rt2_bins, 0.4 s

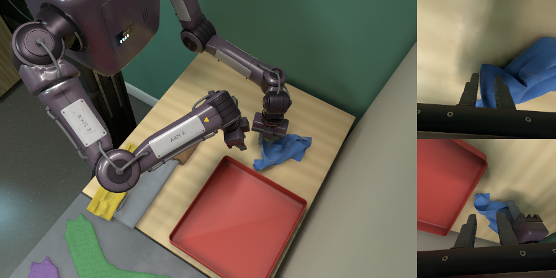R 467 39 951, 30 21 -93, -57 82 0, 30. L 512 147 827, 5 -10 -99, 96 28 2, 23. Base. Camera 656 -490 1957, -24 42 -88, 84 54 2

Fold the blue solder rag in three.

0 128 128 128 128 128 128 185 124 128 128 119 132 135 213 128 128 128
